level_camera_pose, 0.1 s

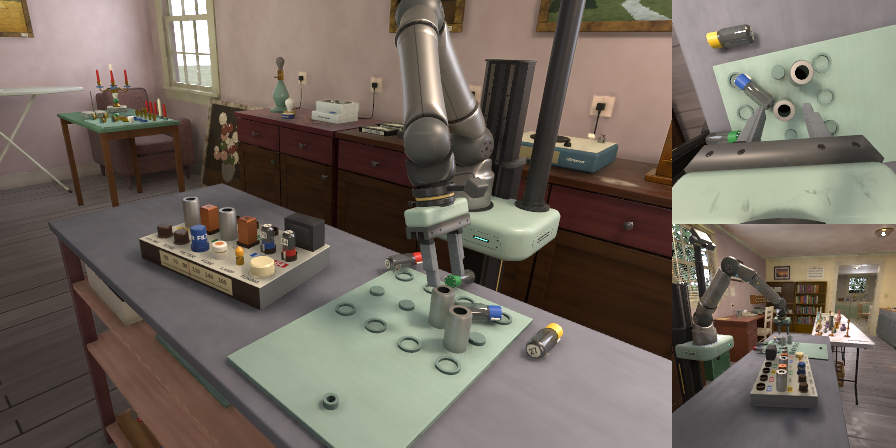R 193 351 655, 19 95 -24, -78 0 -63, 54. Base. Camera 460, 1 37 93, 100 -2 0
R548588414519595476422500437054 B500500500

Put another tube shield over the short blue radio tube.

R548589414
